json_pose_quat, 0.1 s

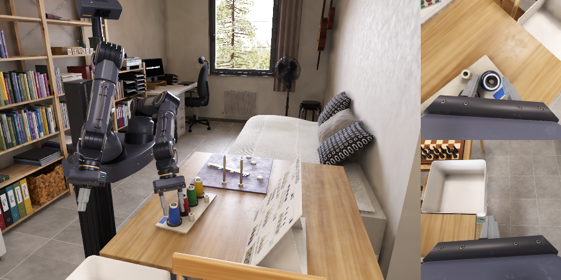R 227 -543 955, 6 -53 -85, -99 -10 0, 0. L 473 -366 880, 30 -36 -88, -77 -64 0, 52. Base. Camera 865 -1249 1465, -26 91 -31, 96 28 0
{"right": {"position": [0.227, -0.543, 0.955], "rotation": [0.186, 0.714, -0.643, 0.206], "gripper": 0.000}, "left": {"position": [0.473, -0.366, 0.880], "rotation": [0.101, 0.880, -0.411, 0.217], "gripper": 0.052}, "base": [0.000, 0.000, 0.000]}

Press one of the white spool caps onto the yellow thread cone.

{"left": {"position": [0.473, -0.366, 0.886], "rotation": [0.099, 0.881, -0.409, 0.215]}}
